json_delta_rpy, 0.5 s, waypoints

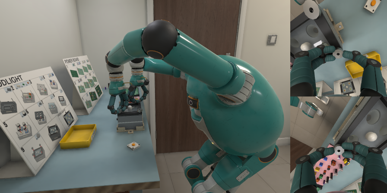R 422 -60 89, 0 -1 -100, 78 62 0, 15, tips 0 -18 129, 12 15 130, -12 15 129. L 512 72 89, 0 0 -100, 50 87 0, 15, tips 0 17 129, 12 -15 130, -12 -14 130. Base. Camera 437 776 365, -6 -96 -28, -100 7 -3

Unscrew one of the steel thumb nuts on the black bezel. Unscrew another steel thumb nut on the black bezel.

{"right": {"position": {"x": 0.1, "y": 0.7, "z": -0.5}, "rotation": {"roll": 0.0, "pitch": -0.1, "yaw": 36.0}, "grip": 0.01, "thumb": {"thumb_x": 0.0, "thumb_y": 6.5, "thumb_z": -3.0}, "index": {"index_x": 0.0, "index_y": -4.9, "index_z": -2.2}, "middle": {"middle_x": 0.0, "middle_y": -5.1, "middle_z": -2.1}}, "left": {"position": {"x": -0.7, "y": -1.0, "z": -0.8}, "rotation": {"roll": 0.0, "pitch": 0.0, "yaw": 35.8}, "grip": 0.00, "thumb": {"thumb_x": 0.0, "thumb_y": -4.5, "thumb_z": -2.0}, "index": {"index_x": 0.0, "index_y": 2.5, "index_z": -1.0}, "middle": {"middle_x": 0.0, "middle_y": 2.0, "middle_z": -1.2}}, "base": {"forward": -0.8, "left": 0.2, "turn_left": 0.0}}
